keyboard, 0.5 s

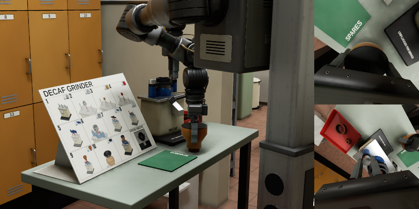R 66 269 1805, 0 100 0, 42 0 -91, 24. L 133 452 1574, 0 100 0, 6 0 100, 91. Base. Camera 510, 0 21 98, 100 0 0

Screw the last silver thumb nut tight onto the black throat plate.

R> e33 z15 L> x5
